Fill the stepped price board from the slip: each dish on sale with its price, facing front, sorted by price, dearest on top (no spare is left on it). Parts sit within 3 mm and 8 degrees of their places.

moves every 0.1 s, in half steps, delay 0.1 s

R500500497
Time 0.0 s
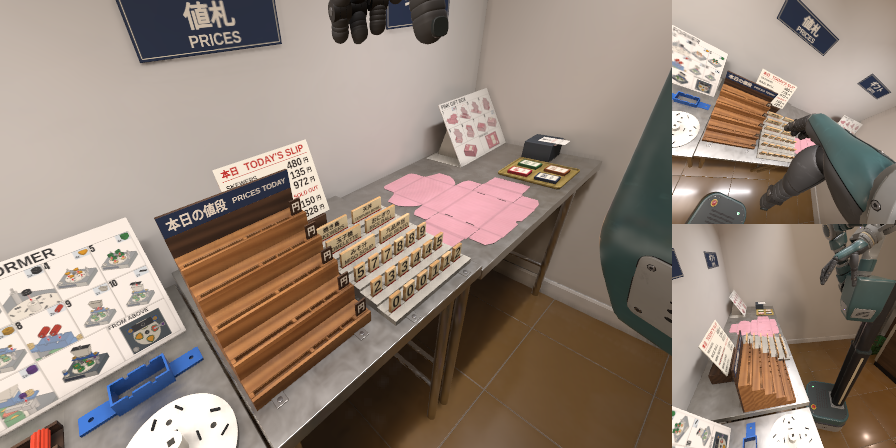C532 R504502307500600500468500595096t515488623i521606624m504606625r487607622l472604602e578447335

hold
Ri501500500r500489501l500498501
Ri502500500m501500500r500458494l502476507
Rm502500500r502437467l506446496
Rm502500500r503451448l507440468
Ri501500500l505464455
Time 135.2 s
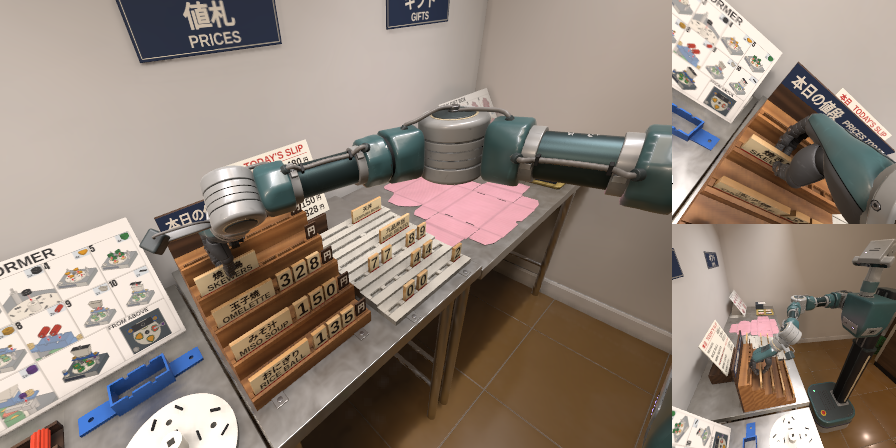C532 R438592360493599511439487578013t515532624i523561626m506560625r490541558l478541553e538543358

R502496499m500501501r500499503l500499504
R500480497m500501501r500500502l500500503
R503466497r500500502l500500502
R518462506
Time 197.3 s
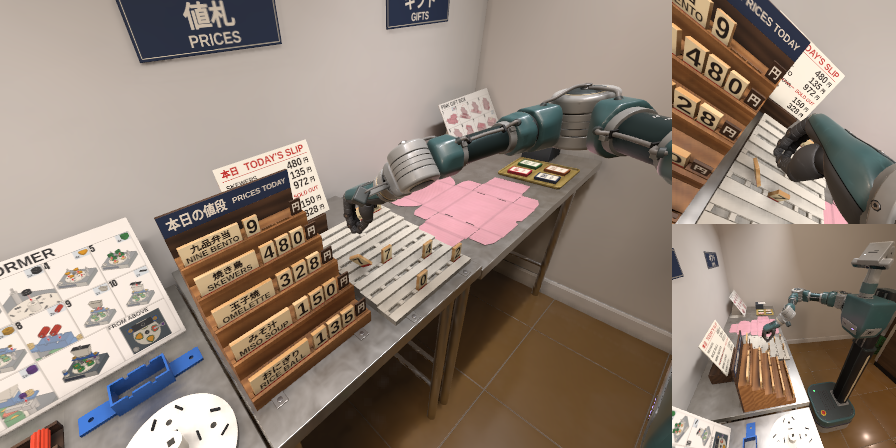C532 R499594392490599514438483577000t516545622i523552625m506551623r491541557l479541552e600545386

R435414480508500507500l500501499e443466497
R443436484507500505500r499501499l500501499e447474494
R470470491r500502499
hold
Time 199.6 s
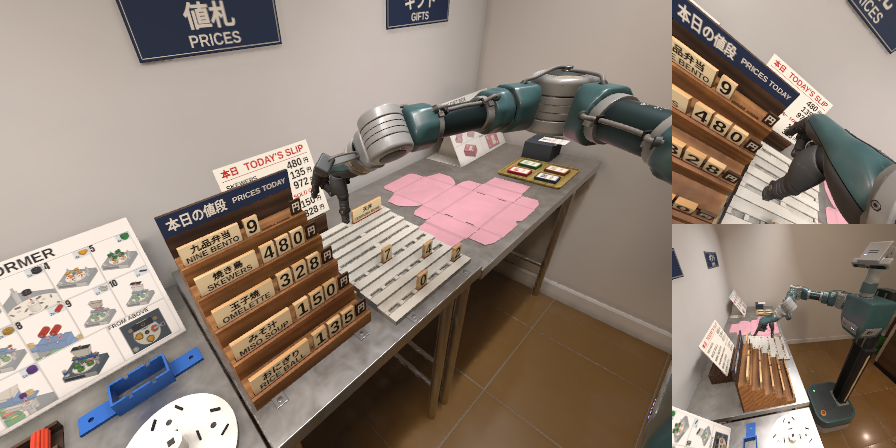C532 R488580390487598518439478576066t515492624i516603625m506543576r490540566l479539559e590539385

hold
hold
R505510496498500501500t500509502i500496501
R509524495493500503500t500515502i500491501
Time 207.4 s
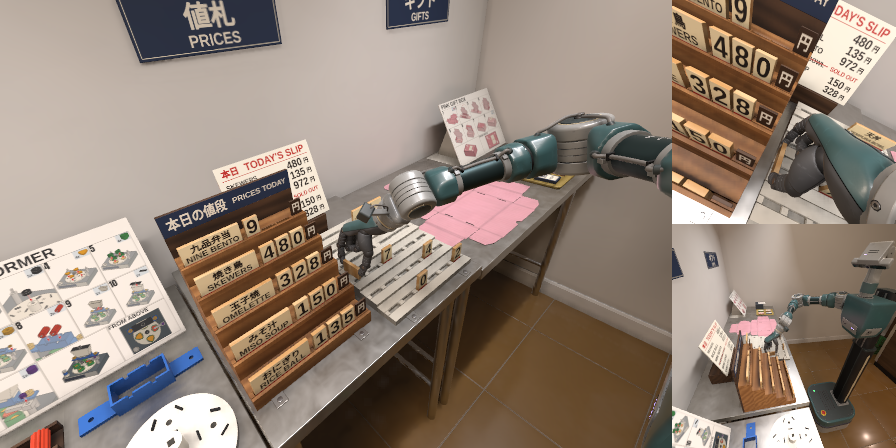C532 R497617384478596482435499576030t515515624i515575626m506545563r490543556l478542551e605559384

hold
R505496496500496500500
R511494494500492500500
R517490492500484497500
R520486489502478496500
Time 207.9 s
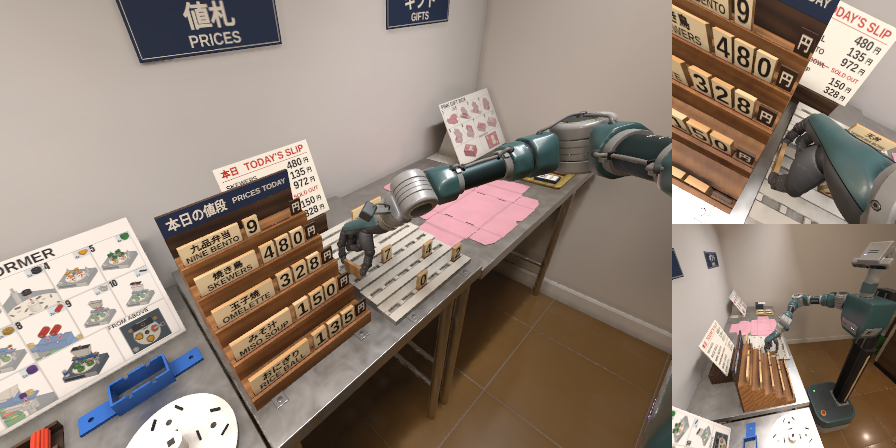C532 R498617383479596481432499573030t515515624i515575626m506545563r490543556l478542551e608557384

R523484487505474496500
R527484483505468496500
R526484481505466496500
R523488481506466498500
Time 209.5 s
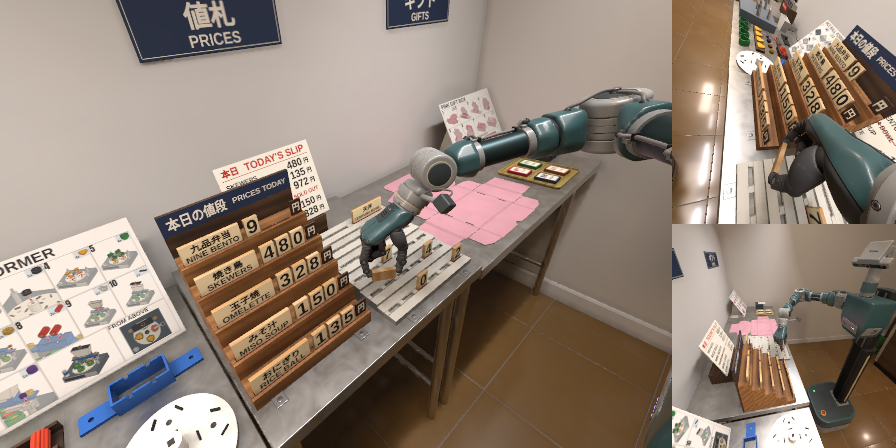C532 R513610369502600491402500482030t515515624i515575626m506545563r490543556l478542551e616550384

R505500481507466502500e491498502
R503502482507466502500
R499504480507466502500
R498506478507466502500
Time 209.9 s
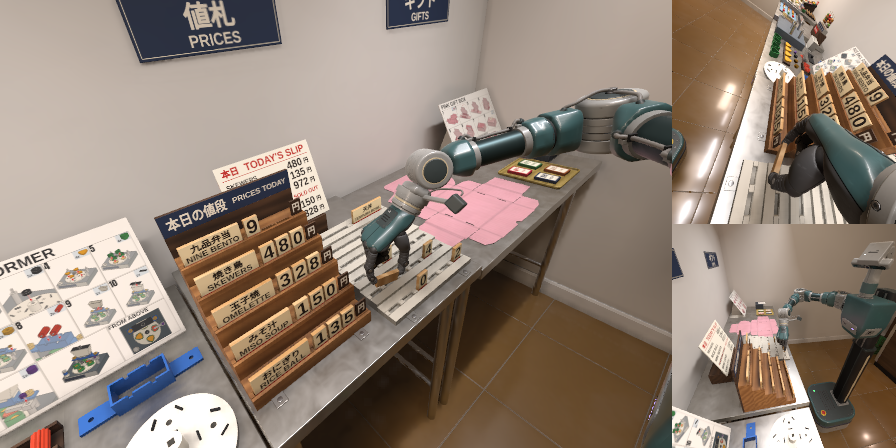C532 R514611365502600498411501455030t515515624i515575626m506545563r490543556l478542551e613550385

R497506477505466503500
R496506480505466503500
R496508480505466503500
R495508478505466503500
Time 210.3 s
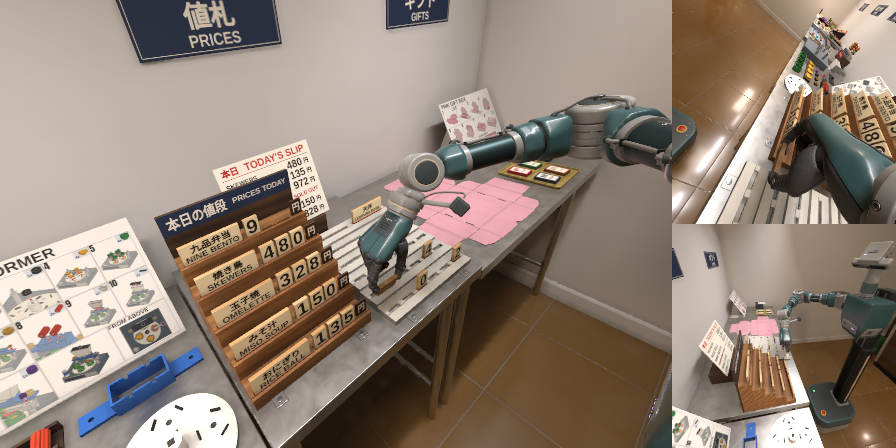C532 R513612361500600502426501433030t515515624i515575626m506545563r490543556l478542551e609553385

R494508479504466505500
R494508479504466505500e477506500
R496510480504466505500
R496510480504466505500
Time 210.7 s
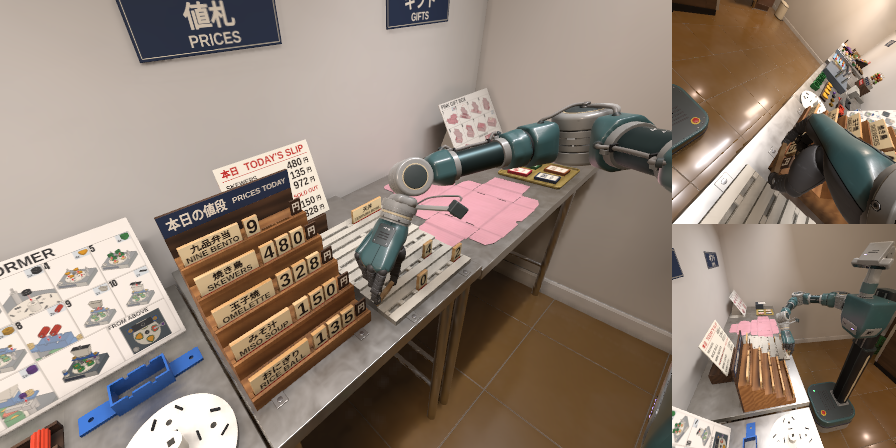C532 R512614357496600504443501418030t515515624i515575626m506545563r490543556l478542551e604554385

R496510483504466505500
R496510483502466506500
R496512483502466506500
R496512483502466506500
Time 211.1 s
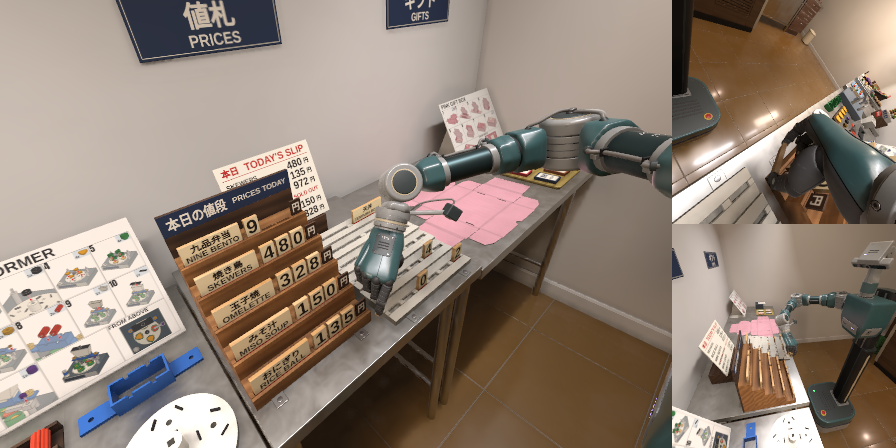C532 R511617354491599505465501406030t515515624i515575626m506545563r490543556l478542551e599558385

R496514483502466506500e475508497
R496516485502466506500e475508497
R496514485501466507500e476510496
R496514485499466506500
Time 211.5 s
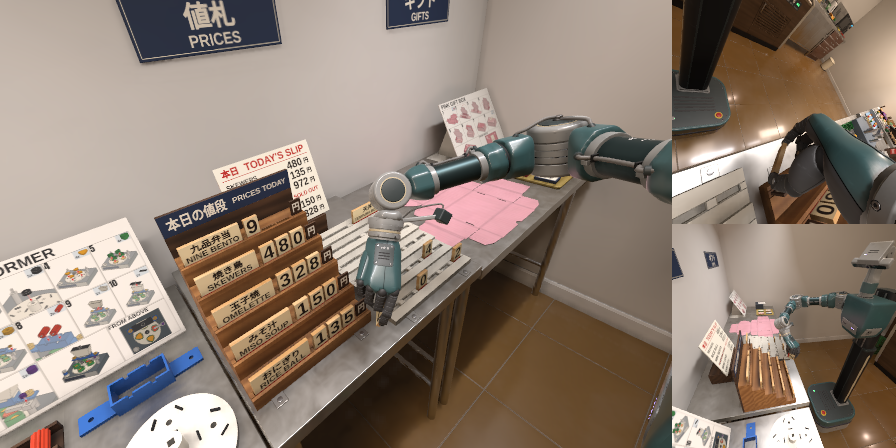C532 R509620350484599502494501400030t515515624i515575626m506545563r490543556l478542551e594560384

R498514488499466506500
R500514490499466506500
R502512490499466506500
R504512492499466506500
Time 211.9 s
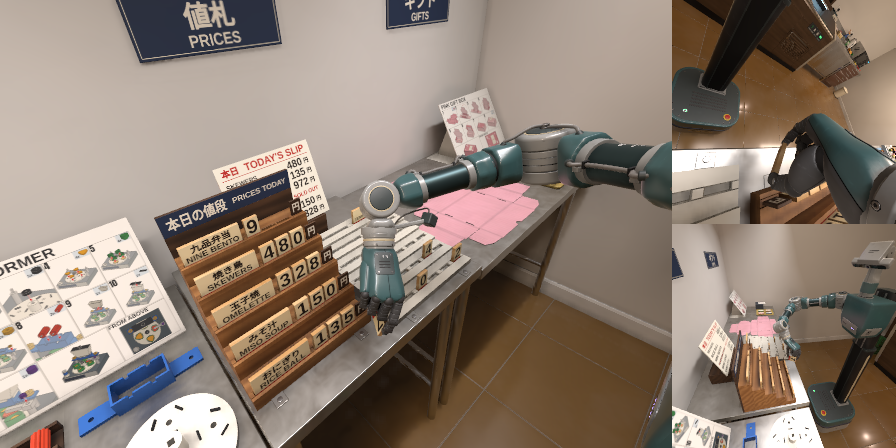C532 R509623348480598497520501402030t515515624i515575626m506545563r490543556l478542551e589563383

R503512495499466506500
R503512495499466506500
R502512493497466505500e478504495
R502512493497468505500e478502495
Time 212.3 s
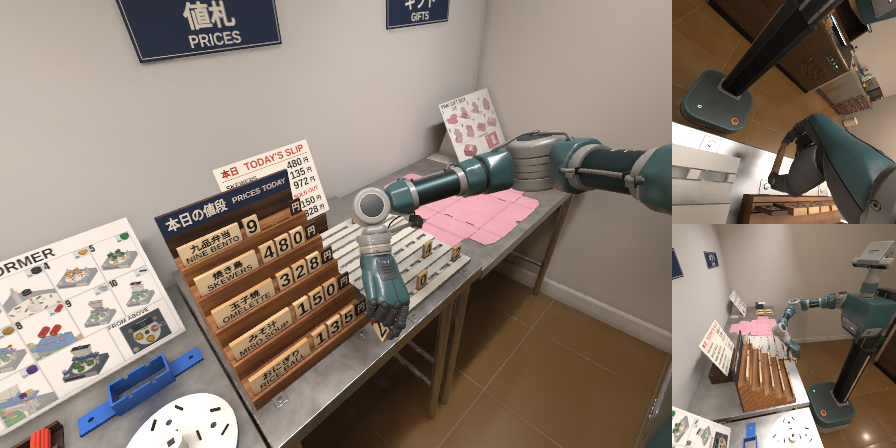C532 R510626348477597491542501409030t515515624i515575626m506545563r490543556l478542551e584564382

R502510496498472504500
R502508496498476504500
R502506496498482501500
R500504497498488501500
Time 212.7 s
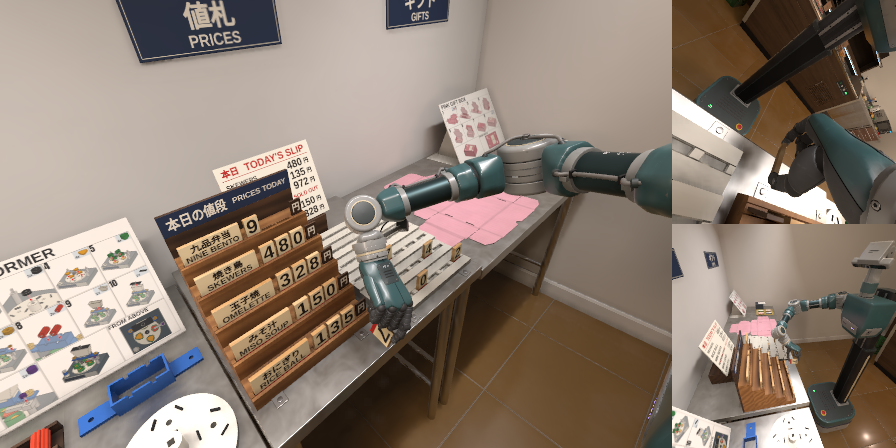C532 R510628347477596484559501419030t515515624i515575626m506545563r490543556l478542551e581565380

hold
R500498497501498502500
hold
hold
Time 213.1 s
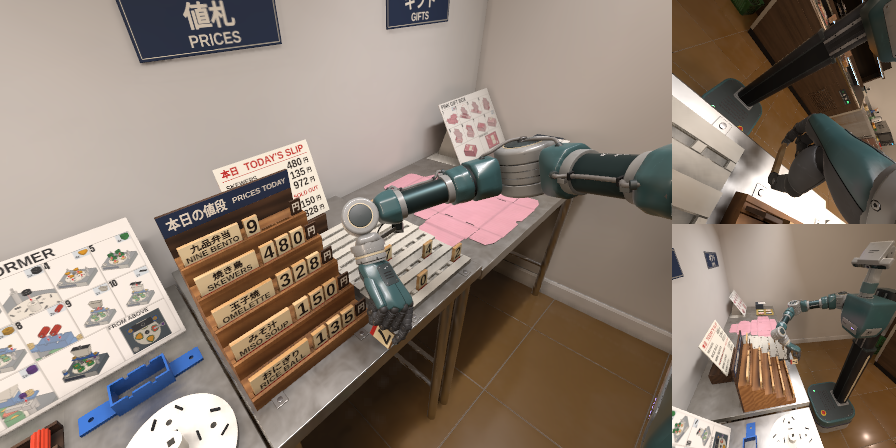C532 R510628347477596483562501422030t515515624i515575626m506545563r490543556l478542551e581566380

R500500497
R502504496
R502508493500498500500
R502510493498498501500
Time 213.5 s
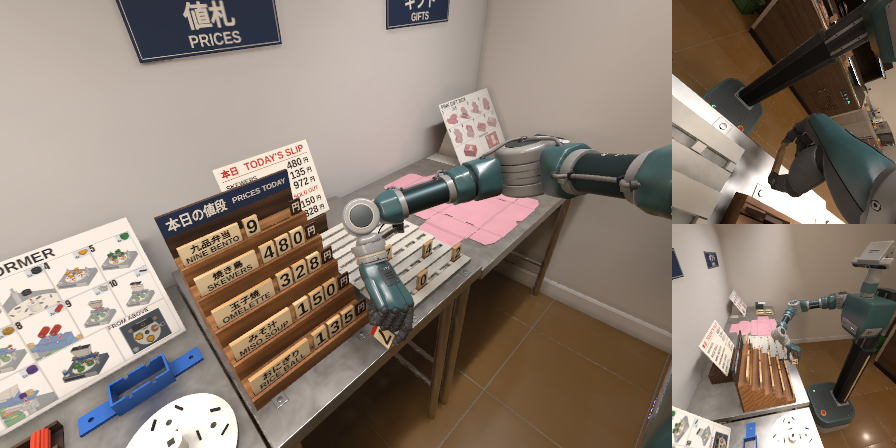C532 R510629346477596483563501422030t515515624i515575626m506545563r490543556l478542551e581566380

R502510493
R504510492
R504508492
R502510493
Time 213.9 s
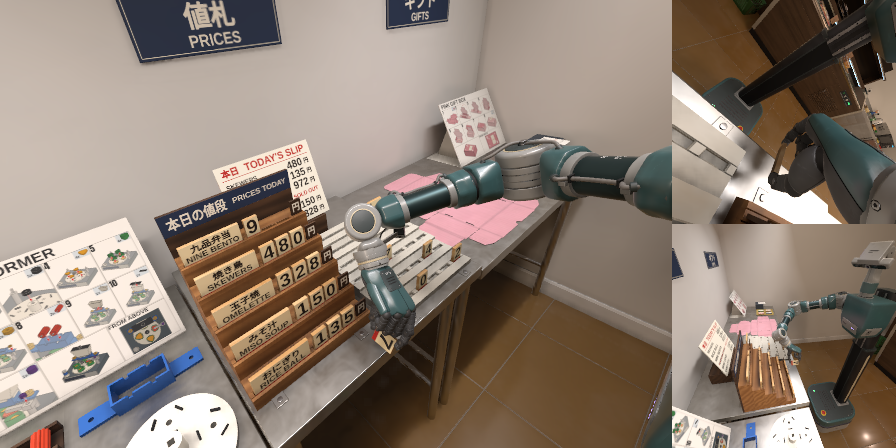C532 R511631345476595482563501422030t515515624i515575626m506545563r490543556l478542551e581567380

R500510497
R502510499
R504508502
R507508502
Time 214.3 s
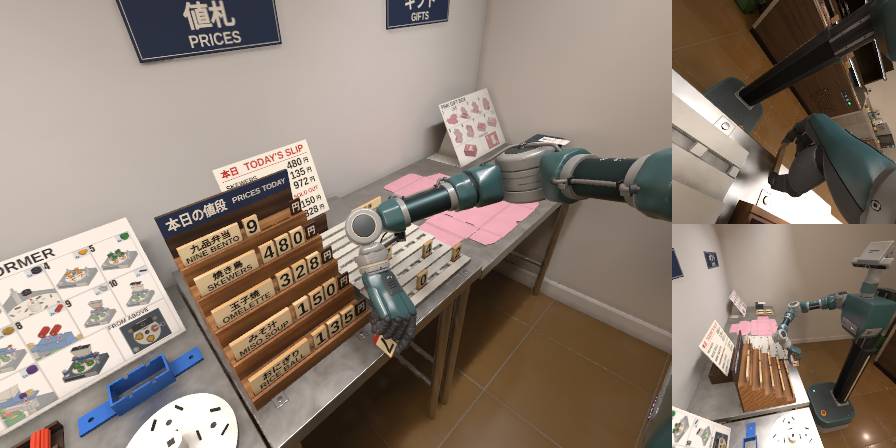C532 R511633345476595482563501422030t515516624i515575625m506545563r490543556l478542551e582569380

R507508502
R504508502
R505508503
R507508502
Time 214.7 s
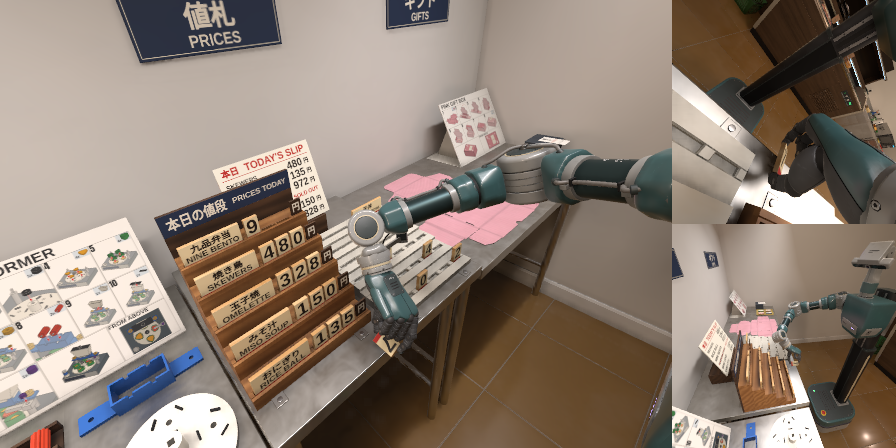C532 R513635346476595482563501422030t515515624i515575625m506545563r490543556l478542551e583569380

R506508501
R503508500
R502506499
R500500497
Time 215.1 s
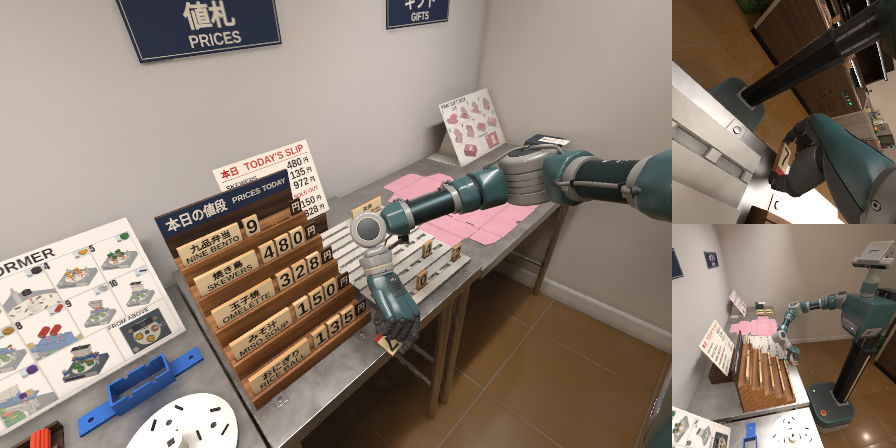C532 R514636347476595482563501422030t514516624i515575625m506545563r490543556l478542551e584570380

R497498497
hold
hold
R500500497
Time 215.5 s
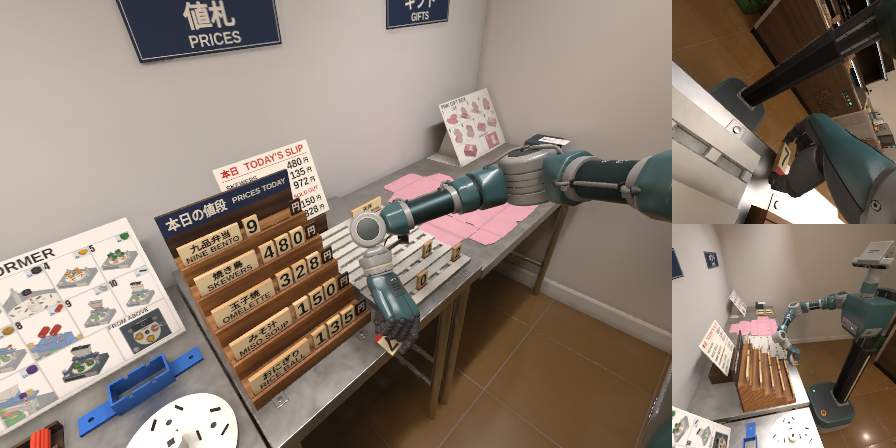C532 R513636347476595482563501422030t515515624i515575625m506545563r490543556l478542551e583570380

hold
Rt501509499i501491498
Rt500503500i500497500
Rt500499500i500501500
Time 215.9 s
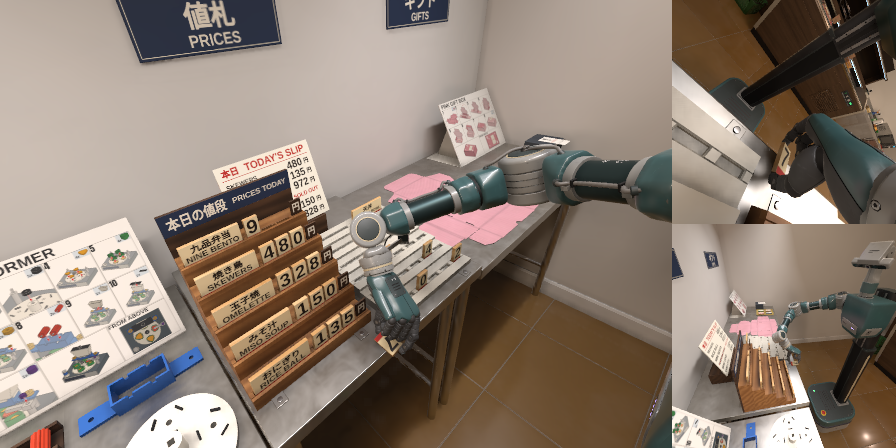C532 R513636347476595482563501422031t515515624i515576625m506545563r490543556l478542551e583570380

Rt500499500i500501500
Rt500498500i500502500
Rt500497500i500502500
Rt500493500i500507500m500499502r500499502l500499501
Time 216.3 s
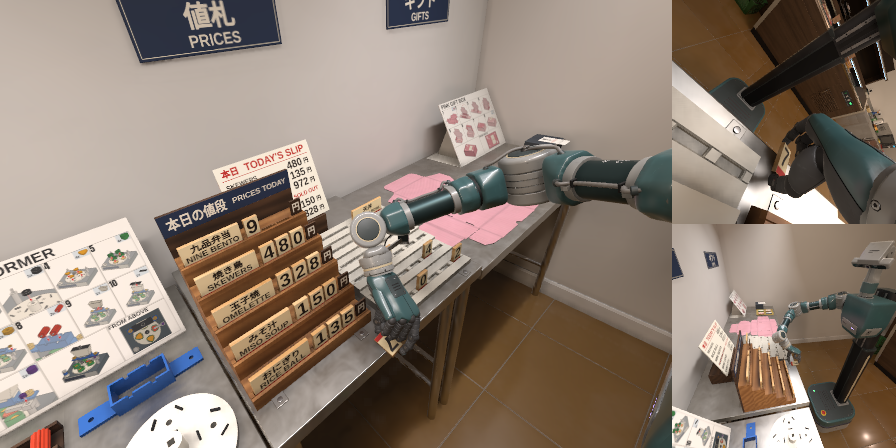C532 R513636347476595482563501422034t514513624i515578626m506545563r490543556l478542551e583570380

Rt501492500i501507500m500499506r500498504l500499504
Rt501495500i500505500r500497505l500499503
Rt500499500i500502500m500500506r500499506l501499505
Rt500501500m500500505
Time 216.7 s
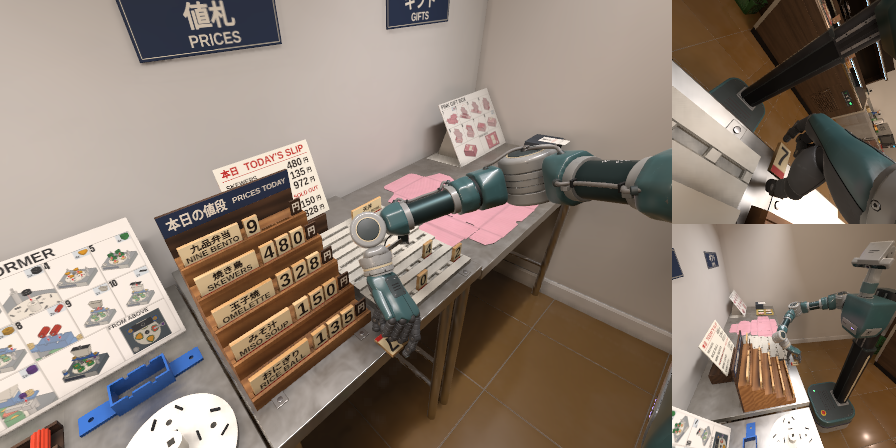C532 R513636347476595482563501422043t515506624i515585626m506544570r490540561l478540555e583570380

Rm500500504r500500504l500500503
R500498497t500502500l500500502
R500496497m500500501r500500502
R502490499
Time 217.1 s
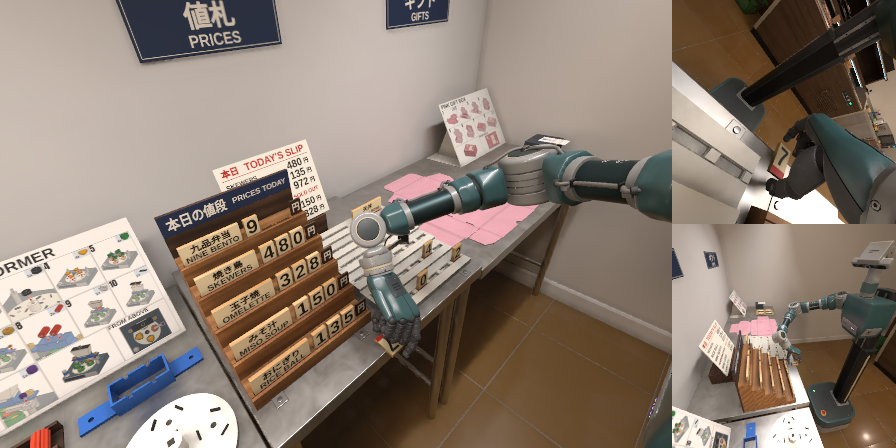C532 R513636347476595482563501422042t515508624i515585626m506544573r490540565l478540558e583570380

R502480499m500500501l501500501
R502468499500500497500
R502458493503500495500l500499501
R504452486507500492500
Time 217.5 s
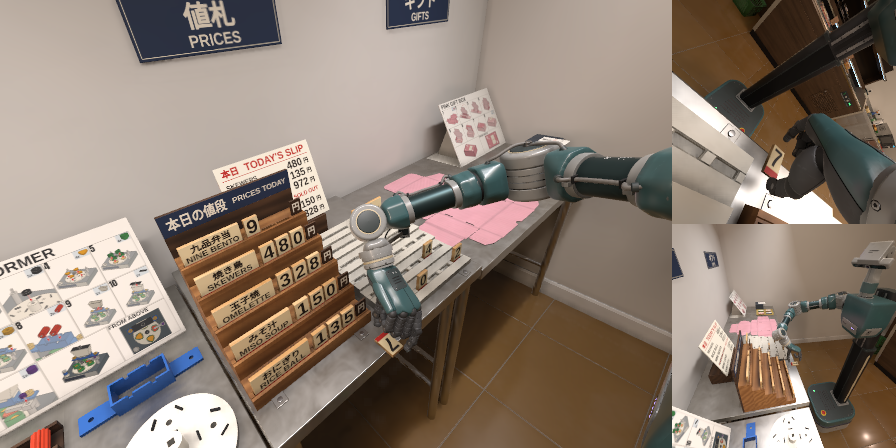C532 R514630347478596483563500422041t515508624i515585626m506544574r490541566l479539559e584567381

R508452478510500490500
R510460474507500489500
R506476482505500493500
hold
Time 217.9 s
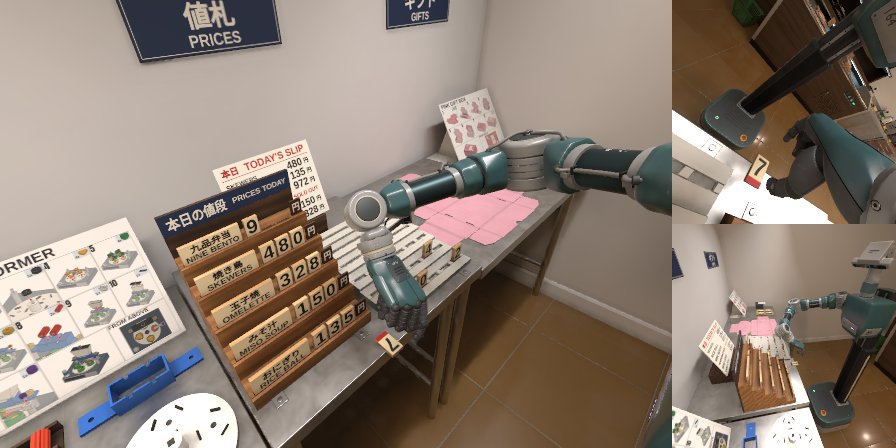C532 R516622343484598488563501422041t515508624i515585626m506544574r490541566l478539560e582563381

hold
hold
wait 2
Rt500497500i501504500m500500505
Rt500491501i504511501m499502523
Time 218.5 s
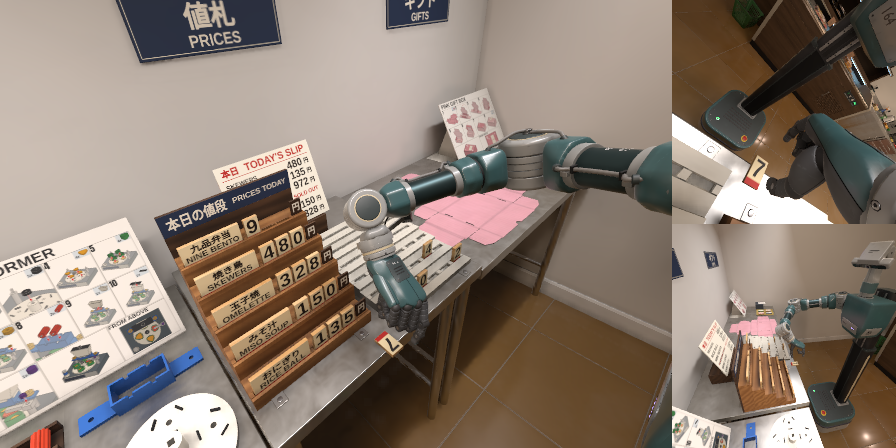C532 R516622343484598488563501422042t515508624i515586626m506544576r490541566l478539560e582563381

Rt500484500i506516500m498525543
Rt501484498i506514498m499557542
Rt501489498i505508498m501557524
Ri503504499m502531505
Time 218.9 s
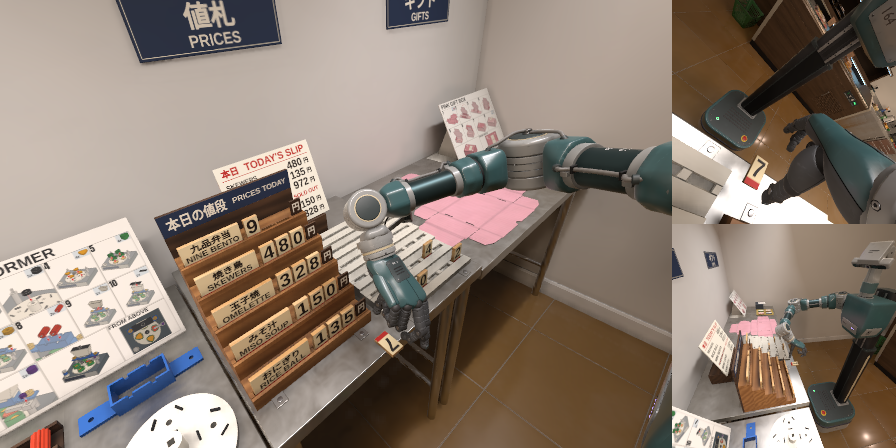C532 R516622343484598488563501422094t515490623i522604625m505593626r490541566l478539560e582563381

Rm501513499
hold
Rt500503501i500494501m500496500
R500502497501500502500t500509501i500489501m500488500
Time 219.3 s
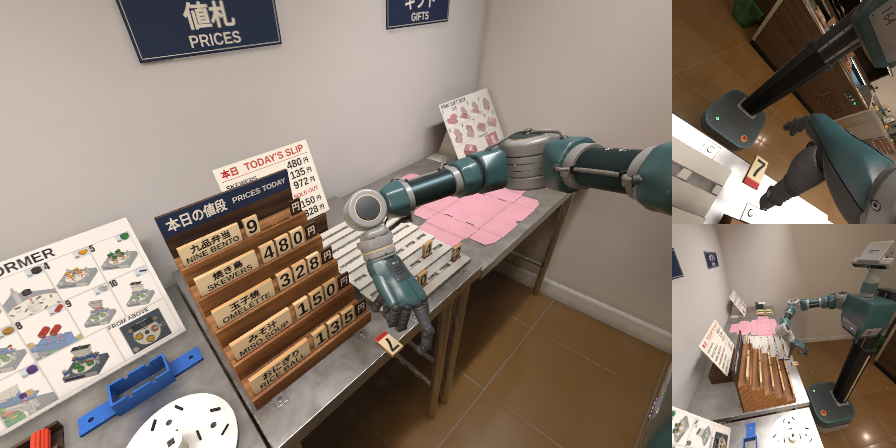C532 R516622343484598488563501422096t516488623i524604625m506604625r490541566l478539560e582563381

R501504494503500503500t499511501i500488500m500488500e501494502
R502504493505500503500t499512500i500488500m500488500
R502504493509502505500t500512500i500488500m500488500
R504506492511502507500t500512500i500487500m500488500
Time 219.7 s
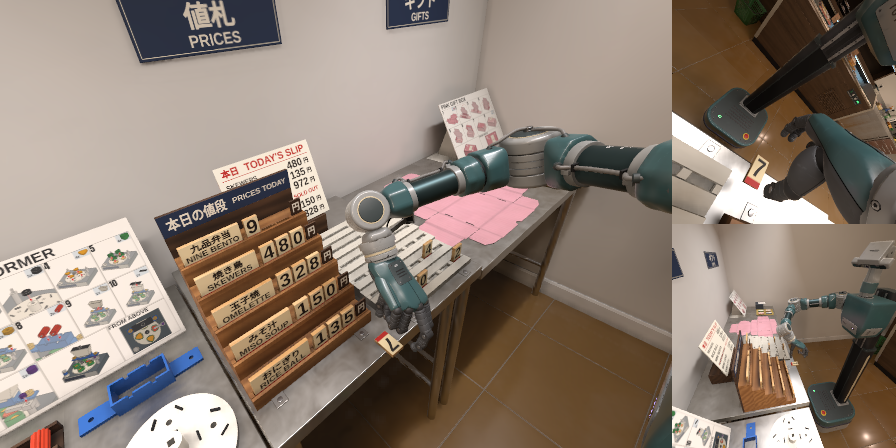C532 R516623342481598492562506422068t515503624i524587625m506587625r490541566l478539560e583562382

R504508492515502509500t500513500i500488500m500488500
R505508491516502510500t500511500i500488500m500488500
R504508489517502512500t500510500i500488500m500488500
R504508489521502514500t500510500i500495500m500495500
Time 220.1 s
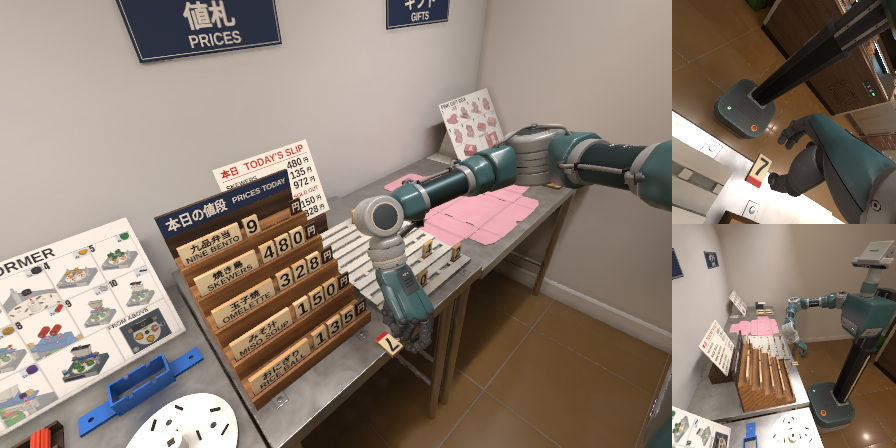C532 R517625341474597504560519423038t515518624i524571625m506571625r490541566l478539560e586561383

R504510489523502515500t500510500i500495500m500495500
R505510491523502515500t500501500
R505510491524504514500t501504499i500494499m500494499r500500498l501501498
R506510488525504515500t500503500i500499500m500498500r500499500l501500500
